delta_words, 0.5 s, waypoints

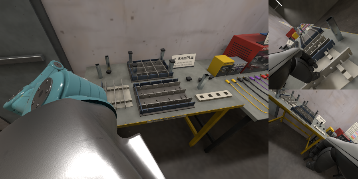R 521 382 -161, 0 100 1, 3 -1 100, 13, tips 15 33 124, 21 61 125, 5 60 125. L -312 529 518, 6 100 1, -98 6 -19, 12, tips 15 -33 124, 21 -60 125, 4 -61 126. Base. Head 62 44. Camera 607, 0 70 72, 100 0 0

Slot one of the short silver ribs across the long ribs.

R right 0 close 1t499500500i499499500 L down 25 away 2 cw 1 tipleft 1 open 1t500500500i500499500
